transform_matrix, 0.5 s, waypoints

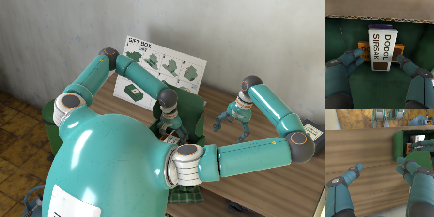R 423 -229 940, -14 21 -97, 4 98 20, 77, tips 0 -47 146, 12 46 147, -12 46 147. L 405 2 818, 14 -3 -99, 2 100 -3, 77, tips 0 48 146, 12 -46 147, -12 -46 147. Base. Camera -673 -600 2032, 65 39 -65, 52 -86 0
right matrix: -0.989 0.043 -0.143 0.423 0.013 0.979 0.205 -0.229 0.149 0.201 -0.968 0.940; gripper: 0.077; thumb: 0.000 -0.047 0.146; index: 0.012 0.046 0.147; middle: -0.012 0.046 0.147
left matrix: -0.990 0.024 0.142 0.405 0.019 0.999 -0.031 0.002 -0.143 -0.028 -0.989 0.818; gripper: 0.077; thumb: 0.000 0.048 0.146; index: 0.012 -0.046 0.147; middle: -0.012 -0.046 0.147
base: 0.000 0.000 0.000

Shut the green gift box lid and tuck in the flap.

right thumb: 0.000 -0.048 0.146; index: 0.012 0.047 0.147; middle: -0.012 0.047 0.147
left matrix: -0.991 0.014 0.130 0.394 0.009 0.999 -0.041 0.017 -0.131 -0.040 -0.991 0.881; thumb: 0.000 0.048 0.145; index: 0.012 -0.047 0.147
